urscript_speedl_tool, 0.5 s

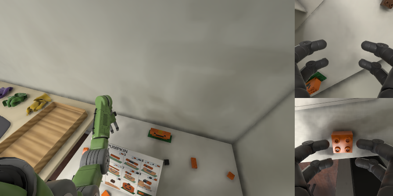R -38 876 5, 0 100 0, 92 0 -38, 41, tips 18 -30 132, 18 27 131, -18 27 131, -18 -27 131. L -249 727 465, 0 100 0, -54 0 84, 55, tips 18 35 135, 18 -36 135, -18 -35 135, -18 35 135. Base. Camera 1626, 0 69 73, 100 0 0

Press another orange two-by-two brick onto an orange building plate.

speedl(in_tool([0.001, -0.003, 0.005, 0.00, 0.00, 0.00]), a=5) # right
rq_move(166) # right
set_thumb([0.000, 0.000, -0.005]) # right
set_index([0.000, 0.001, 0.000]) # right
set_middle([0.000, -0.001, 0.000]) # right
set_ring([0.000, -0.001, 0.000]) # right
speedl(in_tool([0.000, 0.000, 0.000, 0.00, 0.00, 0.00]), a=5) # left
rq_move(144) # left
set_thumb([0.000, 0.000, 0.000]) # left
set_index([0.000, 0.000, 0.000]) # left
set_middle([0.000, 0.000, 0.000]) # left
set_ring([0.000, 0.000, 0.000]) # left
set_base([0.000, 0.000, 0.000])
